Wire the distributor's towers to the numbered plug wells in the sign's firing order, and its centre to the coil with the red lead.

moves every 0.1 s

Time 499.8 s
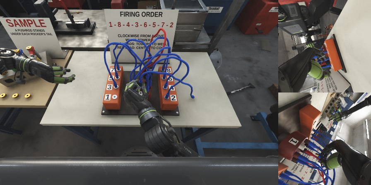C557 R501593319524512596403500525007t517535624i524558625m507557625r490543556l478542551e568629241 L415608344567550555436500577040t515481625i524426625m506426626r490460566l478460559e374554270 E500557

R502499499500501499500
R502499499
hold
Rt502543475
hold
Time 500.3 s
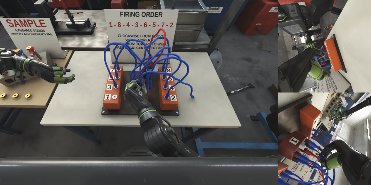C557 R501593319525512596403500525007t517535624i524558625m507557625r490543556l478542551e567629241 L415609345567550555436500577040t515481625i524426625m506426626r490460566l478460559e374554270 E500557

hold
R501499499
hold
R502499499
hold
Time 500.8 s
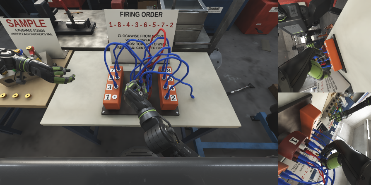C557 R501593319525512596403500525007t517535624i524558625m507557625r490543556l478542551e568629241 L415609345567550555436500577040t515481625i524426625m506426626r490460566l478460559e374554270 E500557

hold
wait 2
R501501499
R502509499499500501500
R502517499499500502500
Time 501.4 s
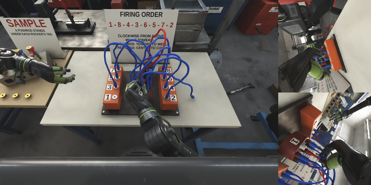C557 R501595319525512596403500525007t517535624i524558625m507557625r490543556l478542551e569629240 L415609345567550555436500577040t515481625i524426625m506426626r490460566l478460559e374554270 E500557

R502520499
R502517499499500501500
R501510499t501542476
hold
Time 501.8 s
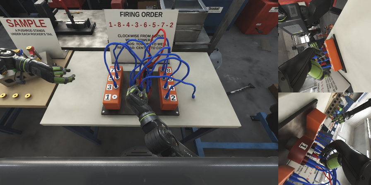C557 R501602319525514596403498525007t517535624i524558625m507557625r490543556l478542551e572628236 L415608345567550555436500577040t515481625i524426625m506426626r490460566l478460559e374554270 E500557

hold
hold
hold
hold
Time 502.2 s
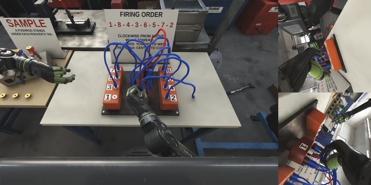C557 R501603319525514596403498525007t516535624i524557625m507557625r490543556l478542551e572628236 L415609345567550555436500577040t515481625i524426625m506426626r490460566l478460559e374554270 E500557

R502500499501500500500
R501502499
R501505499
R501506499
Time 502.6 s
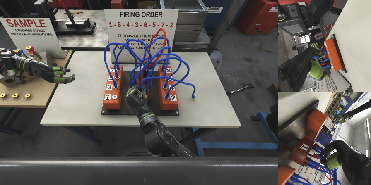C557 R501604319525513596403498525007t516535624i524557625m507557625r490543556l478542551e573628235 L415609345567550555436500577040t515481625i524426625m506426626r490460566l478460559e374554270 E500557

R502507499
R502506499
R502507499
R503509499500500499500
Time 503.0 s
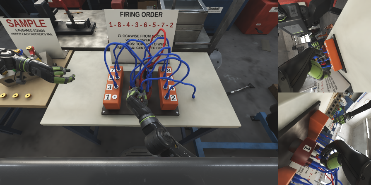C557 R501606319524512596403498525007t515535624i524557625m506557625r490543556l478542551e574628234 L415609345567550555436500577040t515481625i524426625m506426626r490460566l478460559e374554271 E500557

hold
R503506499
hold
hold
hold
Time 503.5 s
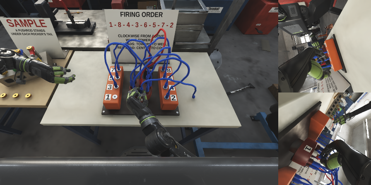C557 R501607319524512596403498525007t515535624i524557625m506557624r490543556l478542551e575627234 L416609345567550555436500577040t515481625i524426625m506426626r490460566l478460559e375554271 E500557

R504509499
R504513499
R505515499
R506517499t507544473i495477488m498478487
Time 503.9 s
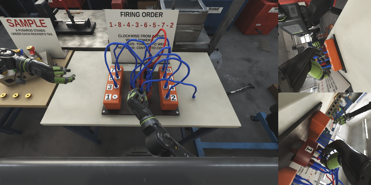C557 R502608319524510597403497524007t514535624i524558625m506557624r490543556l478542551e576627233 L416609345567550555436500577040t515481625i524426625m506426626r490460566l478460559e375554271 E500557

R506520499
R507522499
R508522499
R509521500
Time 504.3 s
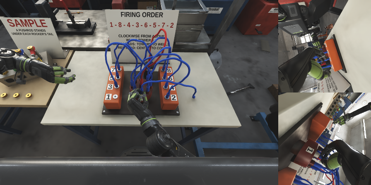C557 R502609319523509597403496523006t512536623i524557625m506558625r490543556l478542551e577627232 L416609345567550555436500577040t515481625i524426625m506426626r490460566l478460559e375554271 E500557

R508520501494502498500
R507520501493502498500
R506520501495502498500
R504519501496502497500
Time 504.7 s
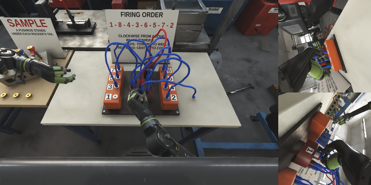C557 R502609320523510597403495524006t512536623i524557625m506558625r490543556l478542551e577627232 L416608345567550555436500577040t515481625i524426625m506426626r490460566l478460559e375554271 E500557

R504514501
R504507501
R503502501
R502498501
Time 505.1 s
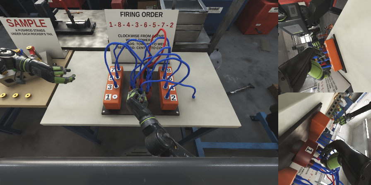C557 R501608319524512596403498524006t514535624i525557625m507557625r490543556l478542551e575627232 L416608345567550555436500577040t515481625i524426625m506426626r490460566l478460559e375554271 E500557

R501497500
hold
hold
R503503499
